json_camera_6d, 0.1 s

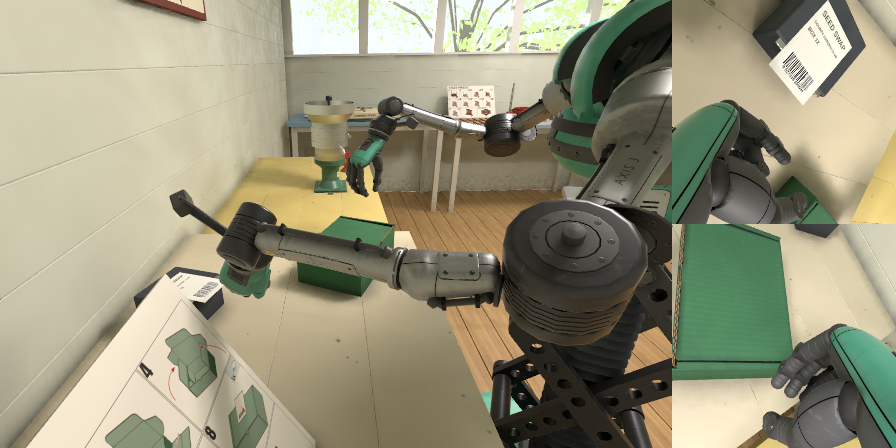R 92 -93 1026, 14 88 45, -83 36 -44, 21, tips 15 29 124, 21 65 126, 4 64 125, -12 65 122, -28 67 109. L -143 54 672, 14 -20 97, 49 -84 -24, 16, tips 15 -25 124, 15 -68 125, 6 -43 74, -10 -40 66, -22 -39 59. Base. Camera 470, -1 -92 -40
{"right": {"position": [0.092, -0.093, 1.026], "rotation": [0.546, 0.313, -0.777, -0.826, 0.358, -0.436], "gripper": 0.021, "thumb": [0.015, 0.029, 0.124], "index": [0.021, 0.065, 0.126], "middle": [0.004, 0.064, 0.125], "ring": [-0.012, 0.065, 0.122], "little": [-0.028, 0.067, 0.109]}, "left": {"position": [-0.143, 0.054, 0.672], "rotation": [-0.860, -0.510, 0.020, 0.491, -0.836, -0.245], "gripper": 0.016, "thumb": [0.015, -0.025, 0.124], "index": [0.015, -0.068, 0.125], "middle": [0.006, -0.043, 0.074], "ring": [-0.010, -0.040, 0.066], "little": [-0.022, -0.039, 0.059]}, "base": [0.000, 0.000, 0.000]}

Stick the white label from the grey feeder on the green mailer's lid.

{"right": {"position": [0.092, -0.093, 1.026], "rotation": [0.546, 0.313, -0.777, -0.826, 0.358, -0.436], "gripper": 0.021, "thumb": [0.015, 0.029, 0.124], "index": [0.021, 0.065, 0.125], "middle": [0.004, 0.065, 0.125], "ring": [-0.012, 0.065, 0.122], "little": [-0.028, 0.067, 0.109]}, "left": {"position": [-0.156, 0.063, 0.671], "rotation": [-0.949, -0.291, -0.122, 0.312, -0.927, -0.207], "gripper": 0.016, "thumb": [0.015, -0.025, 0.124], "index": [0.015, -0.069, 0.125], "middle": [0.006, -0.043, 0.074], "ring": [-0.010, -0.040, 0.066], "little": [-0.021, -0.038, 0.059]}, "base": [0.000, 0.000, 0.000]}
